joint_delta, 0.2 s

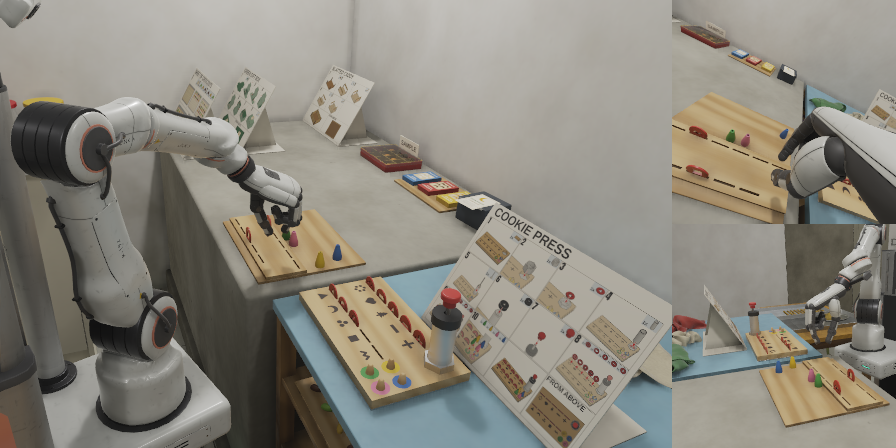R joints -33 -21 132 -54 52 69, 480 172 935, 12 14 -98, 92 -39 6, 6, tips 21 47 177, 22 86 178, 9 62 105, -14 57 94, -30 55 85. Torso joints 356. Base. Camera -196 -792 1520, 60 67 -44, 76 -65 6

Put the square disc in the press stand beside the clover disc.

R453529487498465603501t500500500i500501500m500500500r500500500l500500500 B500500500
